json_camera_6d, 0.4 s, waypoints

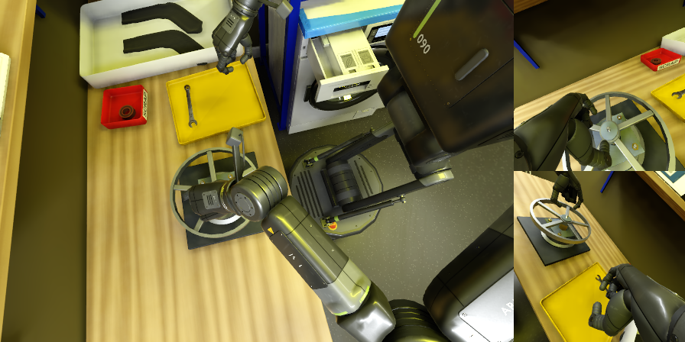R -54 -283 644, 6 31 95, -79 60 -15, 13, tips 17 27 106, 18 67 108, 6 44 74, -10 40 66, -21 39 60. L -106 46 571, -3 0 100, 97 -23 3, 35, tips 15 -13 111, 15 -81 112, 6 -44 74, -10 -40 66, -22 -39 60. Base. Camera 710, -6 -31 -95
{"right": {"position": [-0.054, -0.283, 0.644], "rotation": [0.615, 0.736, -0.282, -0.786, 0.601, -0.147], "gripper": 0.013, "thumb": [0.017, 0.027, 0.106], "index": [0.018, 0.067, 0.108], "middle": [0.006, 0.044, 0.074], "ring": [-0.010, 0.040, 0.066], "little": [-0.021, 0.039, 0.060]}, "left": {"position": [-0.106, 0.046, 0.571], "rotation": [-0.234, -0.972, -0.003, 0.972, -0.234, 0.026], "gripper": 0.035, "thumb": [0.015, -0.013, 0.111], "index": [0.015, -0.081, 0.112], "middle": [0.006, -0.044, 0.074], "ring": [-0.010, -0.040, 0.066], "little": [-0.022, -0.039, 0.060]}, "base": [0.000, 0.000, 0.000]}

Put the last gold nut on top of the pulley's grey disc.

{"right": {"position": [-0.054, -0.282, 0.644], "rotation": [0.616, 0.736, -0.281, -0.786, 0.601, -0.147], "gripper": 0.013, "thumb": [0.017, 0.027, 0.106], "index": [0.018, 0.067, 0.108], "middle": [0.006, 0.044, 0.074], "ring": [-0.010, 0.040, 0.066], "little": [-0.021, 0.039, 0.059]}, "left": {"position": [-0.085, 0.058, 0.567], "rotation": [-0.222, -0.974, 0.040, 0.975, -0.221, 0.034], "gripper": 0.018, "thumb": [0.017, -0.024, 0.107], "index": [0.017, -0.069, 0.108], "middle": [0.006, -0.043, 0.074], "ring": [-0.010, -0.041, 0.065], "little": [-0.022, -0.039, 0.060]}, "base": [0.000, 0.000, 0.000]}
